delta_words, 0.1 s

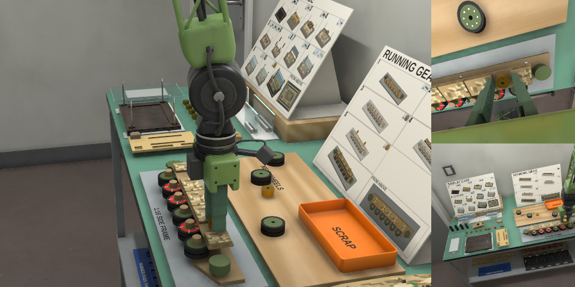R 2 523 897, 0 100 0, 26 0 -96, 34. Base. Camera 580, 0 39 92, 100 0 0

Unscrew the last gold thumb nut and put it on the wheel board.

R right 0 ccw 6 close 34 B500500500
